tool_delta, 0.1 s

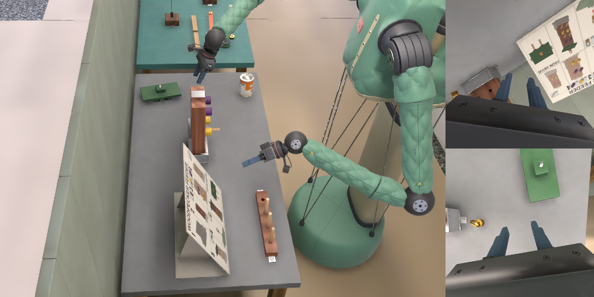R -57 1383 1785, -35 93 -11, -30 0 95, 46. L 151 1401 1277, -88 46 -13, -23 -65 -72, 32. Camera 1527, 3 72 69, 100 -4 0

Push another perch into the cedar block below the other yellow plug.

R500500500 L525526491506513487500
